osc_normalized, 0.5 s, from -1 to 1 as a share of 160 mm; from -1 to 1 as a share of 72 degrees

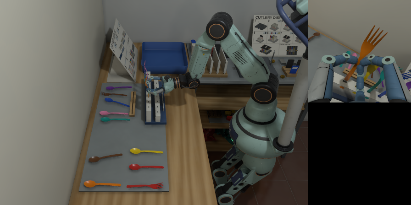R 558 -116 1048, 98 13 -14, 13 -99 -4, 6, tips 0 -14 132, 7 6 130, -8 7 131. Base. Camera 530 1086 1973, -1 -76 -65, -100 0 2

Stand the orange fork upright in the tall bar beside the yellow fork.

[-0.001, 0.000, -0.046, 0.000, 0.000, 0.000, 1.00, 0.000, 0.000, 0.000, 0.000, 0.000, 0.000, 0.000, 0.000, 0.000, 0.000, 0.000, 0.000]
